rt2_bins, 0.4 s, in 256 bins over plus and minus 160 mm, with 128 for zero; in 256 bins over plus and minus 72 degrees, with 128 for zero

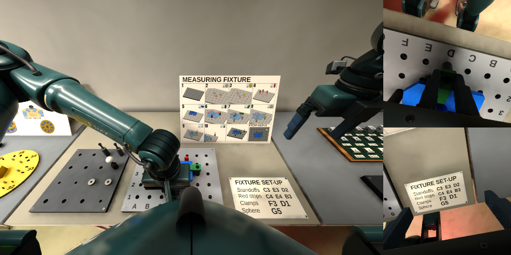R 332 -306 243, 0 0 -100, 0 -100 0, 110. L 255 59 72, 0 0 -100, -2 100 0, 21. Base. Head 0 44. Camera 111 0 477, 72 0 -69, 0 -100 0

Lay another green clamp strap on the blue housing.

0 128 128 128 128 128 128 0 128 128 128 128 128 128 175 128 128 128 128 128
